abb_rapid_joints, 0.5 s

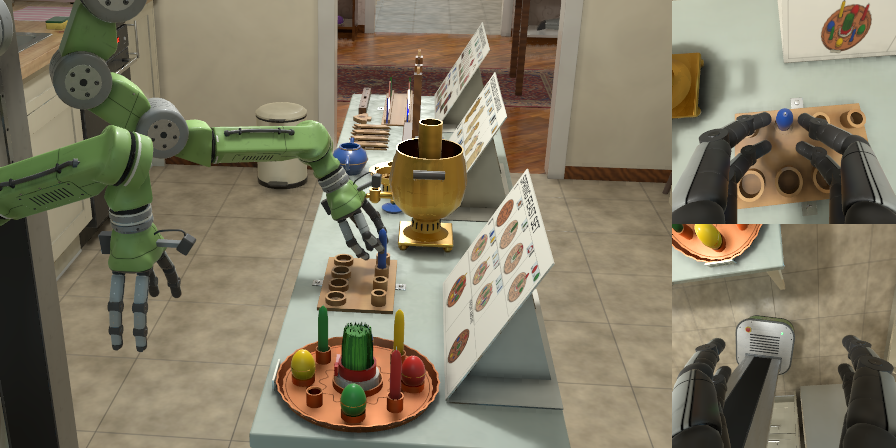R joints -7 -60 71 99 131 138 -142, 312 -157 202, 4 5 -100, 14 -99 -5, 126, tips 18 -74 147, 18 74 147, -18 74 147, -18 -74 147. L joints 39 -24 62 47 38 -69 70, 495 440 78, 52 6 -85, 11 -99 0, 29, tips 18 23 147, 18 -22 146, -18 -22 146, -18 22 146. Torso joints 775. Base. Camera 950 -1197 869, -29 87 -40, 95 31 0
T_ROB_R: MoveAbsJ [-6.7,-59.8,71.4,99.0,130.6,137.8,-142.5], vmax, fine, tool0;
T_ROB_R: g_MoveTo 126.1;
T_ROB_R: Set_thumb [18.4,-73.8,146.7];
T_ROB_R: Set_index [18.4,73.7,146.7];
T_ROB_R: Set_middle [-18.4,73.7,146.7];
T_ROB_R: Set_ring [-18.4,-73.7,146.7];
T_ROB_L: MoveAbsJ [38.8,-24.0,61.8,46.9,38.2,-68.9,70.1], vmax, fine, tool0;
T_ROB_L: g_MoveTo 28.6;
T_ROB_L: Set_thumb [18.3,22.6,146.9];
T_ROB_L: Set_index [18.4,-22.1,146.3];
T_ROB_L: Set_middle [-18.4,-22.2,146.5];
T_ROB_L: Set_ring [-18.4,22.5,146.1];
Set_torso [775.0];
Set_base [0.0,0.0,0.0];

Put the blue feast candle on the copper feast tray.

T_ROB_R: Set_index [18.4,73.6,146.7];
T_ROB_R: Set_middle [-18.4,73.6,146.7];
T_ROB_L: MoveAbsJ [38.8,-24.5,62.1,47.3,38.2,-68.9,70.1], vmax, fine, tool0;
T_ROB_L: g_MoveTo 14.1;
T_ROB_L: Set_thumb [18.3,16.9,145.3];
T_ROB_L: Set_index [18.4,-15.5,144.8];
T_ROB_L: Set_middle [-18.4,-15.7,145.0];
T_ROB_L: Set_ring [-18.4,16.9,144.6];
Set_base [0.1,0.0,0.0];
